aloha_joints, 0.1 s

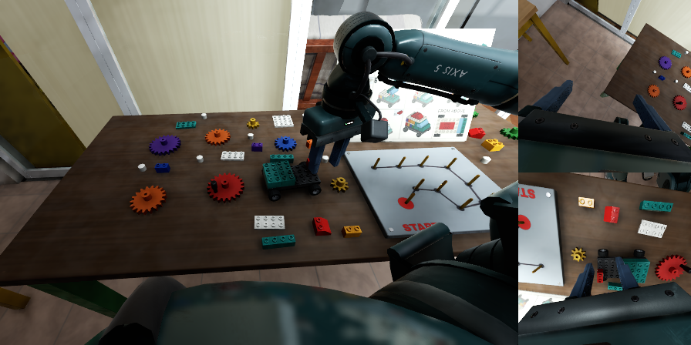R joints 99 73 -83 131 -78 100 -121, 327 -276 112, 0 0 -100, 0 100 0, 40. L joints 16 106 29 111 107 -94 28, 369 401 340, 56 1 -83, 0 -100 -1, 110. Torso joints 229. Base. Head -24 46. Camera 103 -33 398, 64 -28 -72, -41 -91 0
[0.275, 1.842, 0.512, 1.946, 1.868, -1.643, 0.492, 1.00, 1.724, 1.270, -1.443, 2.281, -1.358, 1.745, -2.108, 0.37, 0.229, 0.000, 0.000, 0.000, -0.420, 0.800]

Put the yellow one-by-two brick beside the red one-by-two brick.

[0.277, 1.840, 0.512, 1.946, 1.867, -1.644, 0.492, 1.00, 1.725, 1.269, -1.443, 2.281, -1.357, 1.745, -2.107, 0.37, 0.229, -0.003, 0.027, -0.117, -0.420, 0.800]
